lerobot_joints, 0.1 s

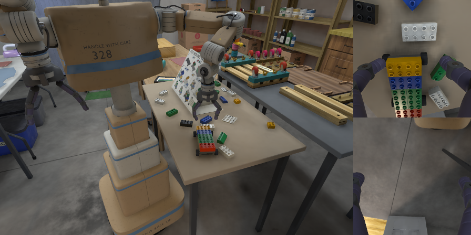R joints -41 144 58 126 -67 29 85, 319 -261 306, 0 0 -100, 0 100 0, 126, tips 0 -74 146, 0 74 147. L joints 89 47 -111 118 -70 -13 39, 312 303 88, 1 0 -100, 50 87 1, 74, tips 0 46 146, 0 -45 146. Torso joints 531. Base. Camera 933 -205 604, -73 41 -54, 50 86 -3
{"right_j1.pos": -41.5, "right_j2.pos": 143.6, "right_j3.pos": 57.8, "right_j4.pos": 126.1, "right_j5.pos": -66.9, "right_j6.pos": 29.1, "right_j7.pos": 84.9, "right_grip.pos": 100, "right_thumb_x.pos": 0.0, "right_thumb_y.pos": -74.4, "right_thumb_z.pos": 146.1, "right_index_x.pos": 0.0, "right_index_y.pos": 73.7, "right_index_z.pos": 146.7, "left_j1.pos": 88.5, "left_j2.pos": 47.4, "left_j3.pos": -111.4, "left_j4.pos": 118.1, "left_j5.pos": -70.0, "left_j6.pos": -12.8, "left_j7.pos": 38.9, "left_grip.pos": 59, "left_thumb_x.pos": 0.0, "left_thumb_y.pos": 46.2, "left_thumb_z.pos": 146.1, "left_index_x.pos": 0.0, "left_index_y.pos": -44.8, "left_index_z.pos": 146.4, "t1.pos": 531.4, "forward.pos": 0.0, "left.pos": 0.0, "turn_left.pos": 0.0}

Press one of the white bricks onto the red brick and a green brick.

{"right_j1.pos": -41.6, "right_j2.pos": 143.7, "right_j3.pos": 57.7, "right_j4.pos": 125.9, "right_j5.pos": -66.9, "right_j6.pos": 29.1, "right_j7.pos": 84.8, "right_grip.pos": 100, "right_thumb_x.pos": 0.0, "right_thumb_y.pos": -74.4, "right_thumb_z.pos": 146.1, "right_index_x.pos": 0.0, "right_index_y.pos": 73.6, "right_index_z.pos": 146.8, "left_j1.pos": 85.5, "left_j2.pos": 52.0, "left_j3.pos": -112.7, "left_j4.pos": 118.0, "left_j5.pos": -67.1, "left_j6.pos": -15.4, "left_j7.pos": 33.2, "left_grip.pos": 59, "left_thumb_x.pos": 0.0, "left_thumb_y.pos": 46.5, "left_thumb_z.pos": 145.6, "left_index_x.pos": 0.0, "left_index_y.pos": -44.7, "left_index_z.pos": 146.2, "t1.pos": 531.3, "forward.pos": -0.2, "left.pos": 0.0, "turn_left.pos": 0.0}
